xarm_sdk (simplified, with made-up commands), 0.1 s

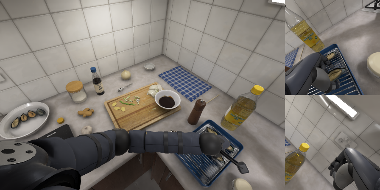R 586 -328 317, 40 -8 -91, 89 -20 40, 0, tips 21 44 80, 17 48 125, 6 44 74, -10 40 66, -22 39 60. L 468 -173 36, -4 -15 -99, -89 45 -3, 25, tips 15 -19 125, 15 -74 126, 6 -43 74, -10 -40 66, -22 -39 58. Base. Head 25 46. Camera 123 34 650, 63 29 -72, 42 -91 0
right.set_servo_cartesian([585.6, -328.4, 316.7, 156.2, -0.3, 77.8])
right.set_gripper_position(0)
right.move_thumb(20.7, 44.1, 80.2)
right.move_index(17.1, 48.3, 124.7)
right.move_middle(6.2, 43.8, 74.3)
right.move_ring(-9.8, 40.2, 66.1)
right.move_little(-21.8, 39.1, 60.0)
left.set_servo_cartesian([467.7, -172.8, 36.0, -178.0, -9.0, -117.1])
left.set_gripper_position(221)
left.move_thumb(14.9, -18.8, 124.6)
left.move_index(15.2, -74.3, 125.6)
left.move_middle(6.4, -43.3, 73.9)
left.move_ring(-9.7, -40.3, 65.7)
left.move_little(-21.7, -39.2, 58.5)
base.move(0.0, 0.0, 0.0)
head.move(25.1, 45.9)

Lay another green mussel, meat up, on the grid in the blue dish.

right.move_thumb(20.6, 44.2, 80.2)
right.move_index(16.9, 47.6, 124.8)
right.move_middle(6.0, 43.6, 74.8)
right.move_ring(-9.5, 40.1, 66.3)
right.move_little(-22.0, 38.7, 60.1)
left.set_servo_cartesian([467.7, -172.6, 50.1, -178.0, -8.9, -117.0])
left.set_gripper_position(219)
left.move_thumb(15.3, -18.5, 124.6)
left.move_index(15.1, -74.6, 125.6)
left.move_middle(6.3, -43.8, 73.4)
left.move_ring(-9.7, -40.2, 65.5)
left.move_little(-21.5, -39.3, 58.6)
base.move(-0.1, 0.0, 0.0)
head.move(25.0, 45.9)
